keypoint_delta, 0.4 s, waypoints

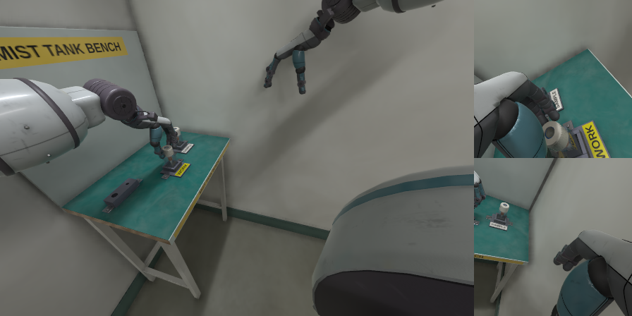R 176 147 634, 0 100 0, -75 0 66, 119, tips 21 -14 152, 30 130 154, 6 130 155. L -274 347 509, 0 100 0, -15 0 -99, 49, tips 22 -23 153, 34 -93 154, 9 -93 154. Base. Camera 1251, 0 61 79, 100 0 0

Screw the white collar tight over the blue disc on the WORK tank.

R500500500 L502500502546501504453500496t500500500i500500500m500500500 B500500500
